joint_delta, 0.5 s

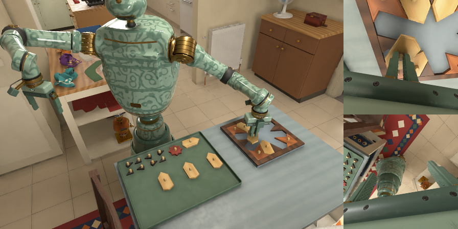R joints 125 51 -111 110 -105 104 -158, 424 -249 1120, 0 0 -100, 0 -100 0, 110. L joints -36 35 57 107 98 -125 34, 132 603 876, 0 0 -100, -33 94 0, 11. Torso joints 357. Base. Camera 998 463 1670, -74 -23 -63, -26 96 -5

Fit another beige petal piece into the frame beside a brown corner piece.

L496456654358466485069489 B500500500
